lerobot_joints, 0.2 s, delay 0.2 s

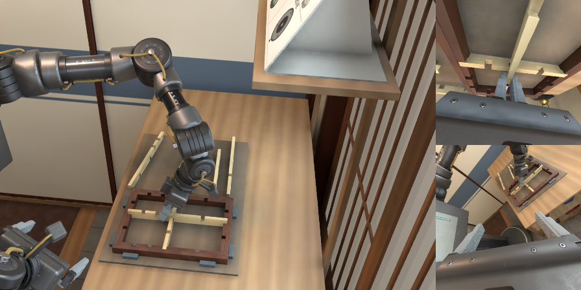R joints 95 38 -73 102 -59 39 -83, 481 -70 1113, -23 78 -59, 93 -1 -38, 110. L joints 98 35 -126 83 -65 37 -28, 484 307 830, -39 -25 -89, 31 -94 13, 9. Torso joints 686. Base. Camera 953 -467 1804, -29 72 -63, 91 40 3
{"right_j1.pos": 94.6, "right_j2.pos": 38.0, "right_j3.pos": -73.1, "right_j4.pos": 102.3, "right_j5.pos": -59.2, "right_j6.pos": 38.7, "right_j7.pos": -83.5, "right_grip.pos": 100, "left_j1.pos": 98.1, "left_j2.pos": 35.5, "left_j3.pos": -126.1, "left_j4.pos": 83.1, "left_j5.pos": -64.8, "left_j6.pos": 37.4, "left_j7.pos": -27.5, "left_grip.pos": 8, "t1.pos": 685.7, "forward.pos": 0.0, "left.pos": 0.0, "turn_left.pos": 0.0}

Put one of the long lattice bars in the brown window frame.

{"right_j1.pos": 94.6, "right_j2.pos": 38.0, "right_j3.pos": -73.1, "right_j4.pos": 102.3, "right_j5.pos": -59.2, "right_j6.pos": 38.7, "right_j7.pos": -83.4, "right_grip.pos": 100, "left_j1.pos": 97.5, "left_j2.pos": 30.8, "left_j3.pos": -127.8, "left_j4.pos": 80.8, "left_j5.pos": -67.8, "left_j6.pos": 36.4, "left_j7.pos": -25.1, "left_grip.pos": 0, "t1.pos": 685.8, "forward.pos": -0.1, "left.pos": 0.0, "turn_left.pos": 0.0}
